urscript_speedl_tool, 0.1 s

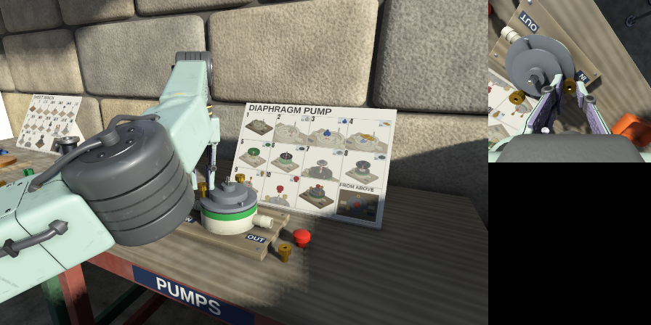R -101 248 596, 0 100 0, -95 0 -31, 22. Base. Camera 372, 0 33 95, 100 1 0

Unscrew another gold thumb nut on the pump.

speedl(in_tool([-0.006, -0.003, 0.000, 0.00, 0.00, -2.20]), a=5)
rq_move(220)
set_base([0.000, 0.000, 0.00])
